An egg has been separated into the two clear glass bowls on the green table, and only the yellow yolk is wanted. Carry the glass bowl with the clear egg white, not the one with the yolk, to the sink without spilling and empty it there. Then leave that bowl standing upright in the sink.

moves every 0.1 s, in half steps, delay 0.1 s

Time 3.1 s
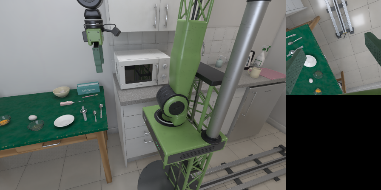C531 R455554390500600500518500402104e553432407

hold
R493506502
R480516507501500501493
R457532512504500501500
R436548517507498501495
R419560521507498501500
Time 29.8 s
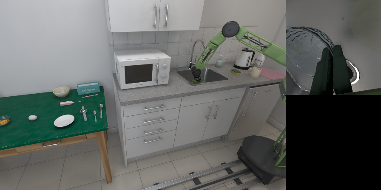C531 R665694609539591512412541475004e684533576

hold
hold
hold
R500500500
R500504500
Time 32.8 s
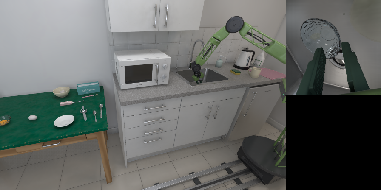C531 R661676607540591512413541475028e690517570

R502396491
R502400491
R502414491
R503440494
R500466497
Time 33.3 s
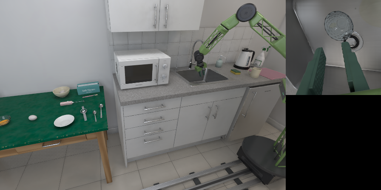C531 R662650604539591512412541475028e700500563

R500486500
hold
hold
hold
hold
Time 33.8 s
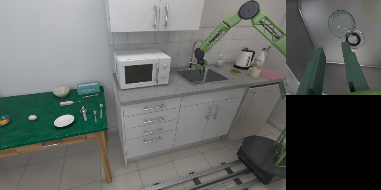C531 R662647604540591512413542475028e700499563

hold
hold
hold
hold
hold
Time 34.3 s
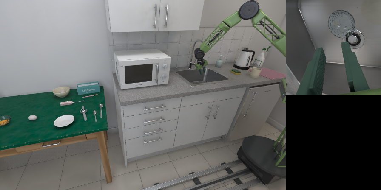C531 R662647604540591512413542475028e700499563

hold
hold
hold
hold
hold
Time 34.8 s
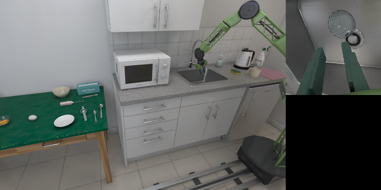C531 R662647604540591512413542475028e700499563

hold
hold
hold
hold
hold
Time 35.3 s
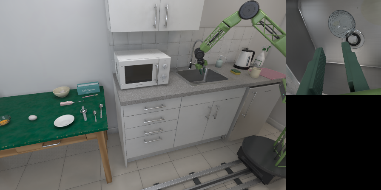C531 R662647604540591512413542475028e700499563

done
